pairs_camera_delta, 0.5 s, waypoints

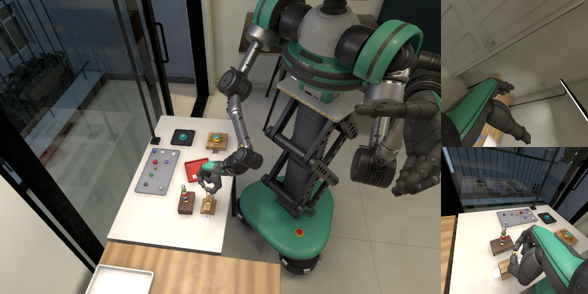R -51 141 979, -28 83 48, -65 -53 55, 1, tips 17 34 106, 18 57 108, 7 43 69, -10 41 61, -21 40 55. L 228 -4 405, -93 25 -26, -34 -85 40, 96, tips 15 12 123, 21 -106 124, 4 -106 125, -13 -107 122, -28 -104 102. Camera 912, -4 -69 -72

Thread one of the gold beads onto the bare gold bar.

R: position x=+2 y=+23 z=+24 rotation rx=-0.1 ry=+0.7 rz=+0.0 grip=-1 thumb thumb_x=+0 thumb_y=+3 thumb_z=-2 index index_x=+0 index_y=-3 index_z=-2 middle middle_x=+0 middle_y=+0 middle_z=+0 ring ring_x=+0 ring_y=+0 ring_z=+0 little little_x=+1 little_y=-1 little_z=+1 | L: position x=+1 y=+0 z=+0 rotation rx=-0.2 ry=-0.3 rz=+0.3
